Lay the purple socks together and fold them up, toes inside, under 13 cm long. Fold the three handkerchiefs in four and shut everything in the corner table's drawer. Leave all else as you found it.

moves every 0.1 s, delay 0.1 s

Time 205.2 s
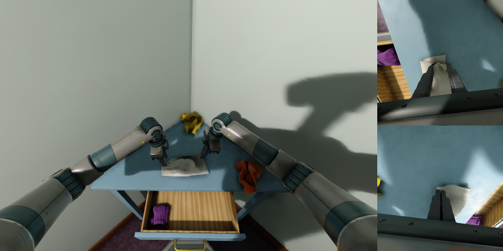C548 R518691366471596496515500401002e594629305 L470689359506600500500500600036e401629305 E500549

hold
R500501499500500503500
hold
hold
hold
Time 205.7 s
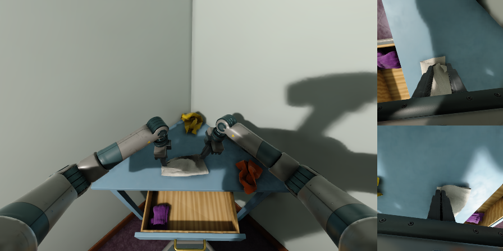C548 R518691366466594495515500401002e595629304 L470689360500600500500500600036e403628307 E500549

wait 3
R499499499
hold
hold
L501500499500495500500
L502501499500490500500e501497504
L503501499500483500500
L504501500500479500497
L505502500500476500500e507503501
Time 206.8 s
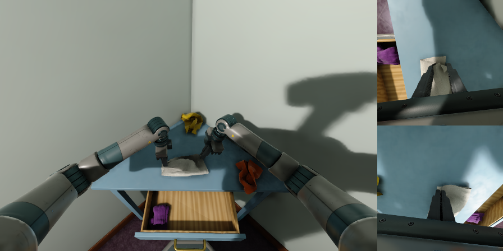C548 R518692366466594495515500401002e595629304 L470689360500600500485500599033e404628307 E500549

L505503500501475500500e505499504
L505503501501474501500e505499504
L504503501501475500500
L504504501500478500500
L503506500500483500500
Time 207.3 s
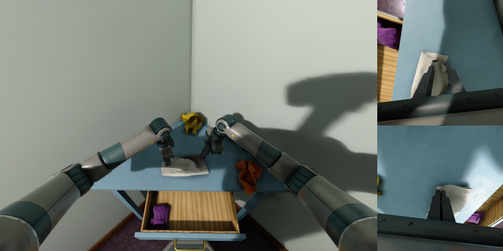C548 R518691366466594495515500401002e595629304 L472691360500600500454500589033e406629307 E500549

L503509499500489500500
L502511499
L501513499
L500515499
L499514499
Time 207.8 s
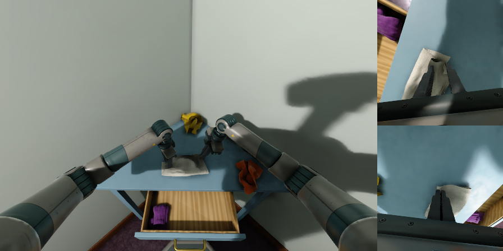C548 R518691366466594495515500401002e595629304 L473695360500600500445500584033e408631306 E500549

L499512499
L500507499500500500497
L500503499500500500509
L500501499
hold
